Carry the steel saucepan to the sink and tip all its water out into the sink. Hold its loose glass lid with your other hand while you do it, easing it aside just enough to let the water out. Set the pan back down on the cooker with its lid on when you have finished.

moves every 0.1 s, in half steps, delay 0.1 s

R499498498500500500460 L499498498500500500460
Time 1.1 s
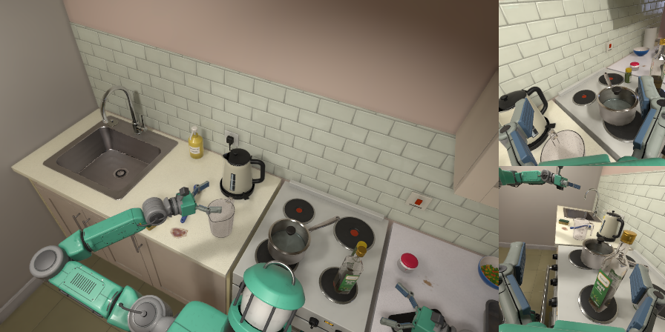C545 R618736350421507560561503579116e654718234 L479721437591507541541494409116e359732370

R502500499499500498460 L503500498500502503460
R504504502498500494460 L511504494499504506460
R512512509496498488460 L527512492498508514464
R521520517494498482468 L548520491497514522500
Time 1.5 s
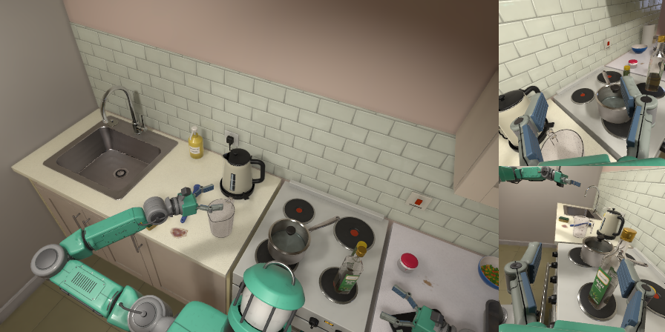C545 R619738351421510560561502580078e654717235 L481722436592510539540495408077e359732371

R532526526494498479500 L570524489495516526500
R539528531493496478500 L585524485496518528500
R541526534493498478500 L592522482496516528500
R542520535494498479500 L597520481497514525500
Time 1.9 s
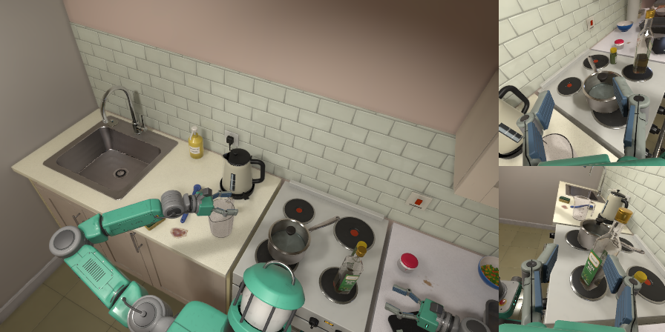C545 R626744357422526557558497581060e655710243 L497728434592530527528500404075e368728386

R544518534494498482500 L597518481497514522500
R544516534495498484500 L597516481497514520500
R542514535495500484500 L597514481499512518500e595474571
R542512535495500486500 L597512481498510517500e603478565
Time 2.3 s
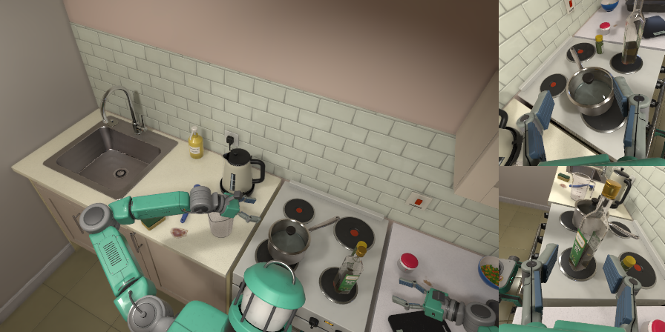C545 R636748365425538554556493582060e655703256 L519733430588546516517501402075e386721404

R544512534495498486500 L595510480498510517500
R542510535496498485500 L597510481498510517500
R542508535497500487500 L595510482498508514500
R542508535496500488500 L595508482498508514500
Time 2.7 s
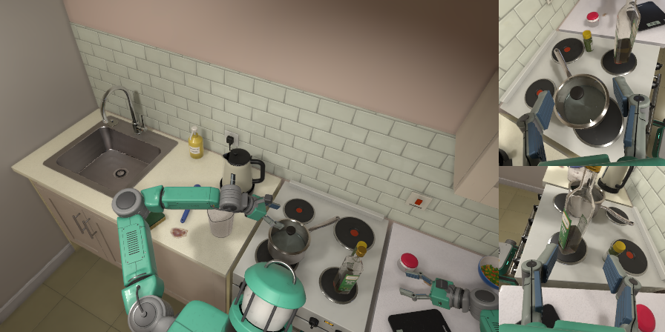C545 R647751374429548552554490583060e654700269 L541736426582557509510501400075e409715416

R542508535496500488500 L595508482498508514500
R541508537496500488500 L595506482499508511500
R538506533497500490500 L588506483499508511500
R532504531498500491500 L577504486500508510500
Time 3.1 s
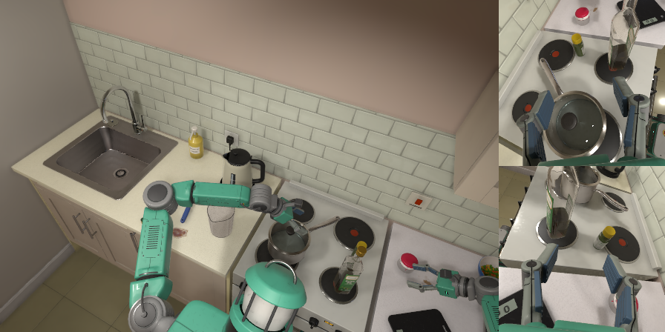C545 R657754382433555550553488584060e652701282 L563738422576565502503500400075e434710421

R523502523500500493500 L557502489500504507500
R513498513499500496500 L534500492500502503500
R504496505 L514498495
hold
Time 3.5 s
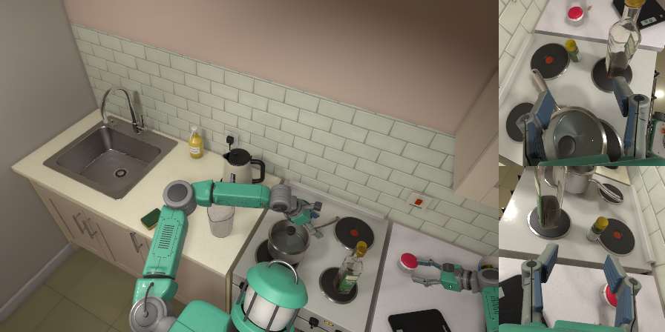C545 R663755387435558549552487585060e650704291 L575740420572570500499500400075e450708420

R494496499 L494496499500500500500
hold
R496496498499500498500 L497496500
hold
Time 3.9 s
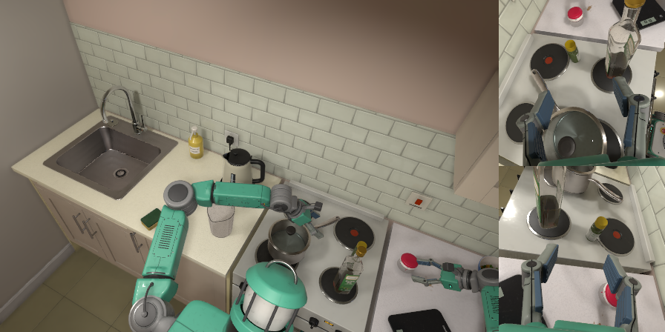C545 R663755387435558549552487584060e650704291 L575740420572570499499500400075e450708420

L496496498
L493494498
hold
hold
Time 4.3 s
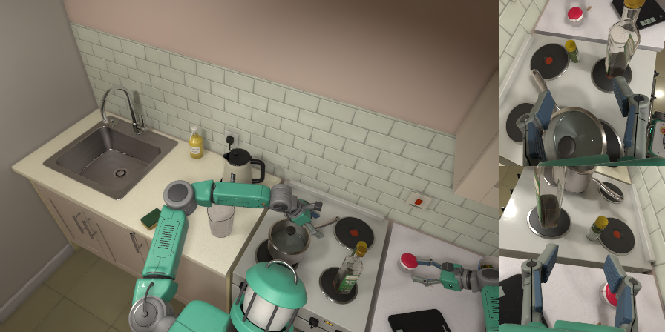C545 R663755387435559549552487585060e650704291 L574739420572570500499500400075e450708420

hold
B500499503
B498495510
B496490521
B495484533
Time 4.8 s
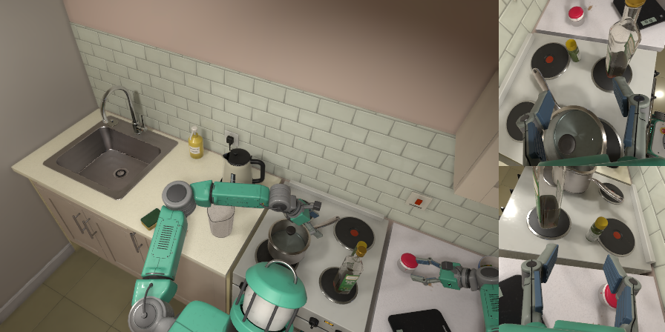C545 R662755388435559548551487585060e650704293 L573739421572570500501500400075e449708419

B494479544
B492474553
B491471560
B490468567
